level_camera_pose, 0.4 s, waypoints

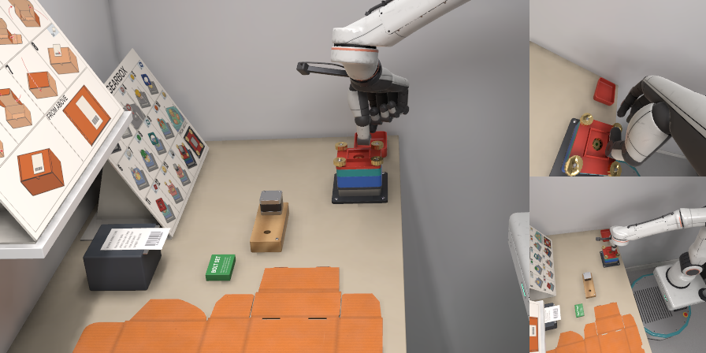R 157 776 1710, 3 100 3, 37 -4 93, 13, tips 24 42 155, 24 92 157, 9 62 105, -14 57 94, -30 55 84. Base. Camera 1677, -4 44 90, 100 9 0
R539694677503600503537496593013t500500500i500500500m500500500r500500500l500500500 B500500500

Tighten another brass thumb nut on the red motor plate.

R543695677499600505492495600013t499499500i500499500
